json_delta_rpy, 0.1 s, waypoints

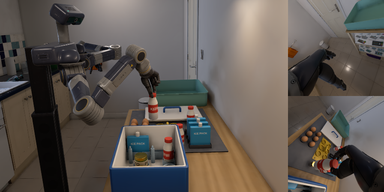R 448 -299 299, 27 -9 -96, 33 94 1, 26, tips 15 26 124, 23 67 125, 6 66 125, -10 42 56, -22 41 51. L 162 628 273, 0 0 -100, -71 -71 0, 96, tips 15 12 123, 21 -106 124, 4 -106 125, -13 -107 122, -28 -104 102. Base. Camera 236 -1447 612, 14 95 -27, 99 -16 -4

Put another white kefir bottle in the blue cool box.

{"right": {"position": {"x": 8.7, "y": -100.5, "z": 26.8}, "rotation": {"roll": -0.7, "pitch": -0.2, "yaw": 0.2}, "grip": 0.12, "thumb": {"thumb_x": 2.7, "thumb_y": 27.0, "thumb_z": -9.1}, "index": {"index_x": -1.8, "index_y": -13.8, "index_z": -4.2}, "middle": {"middle_x": -0.5, "middle_y": -13.5, "middle_z": -5.3}, "ring": {"ring_x": -0.1, "ring_y": 0.1, "ring_z": -0.4}, "little": {"little_x": 0.7, "little_y": -0.8, "little_z": 0.9}}, "left": {"position": {"x": 0.1, "y": 1.0, "z": -0.7}, "rotation": {"roll": 0.3, "pitch": 0.1, "yaw": -0.4}}, "base": {"forward": -0.1, "left": -0.7, "turn_left": 0.0}}
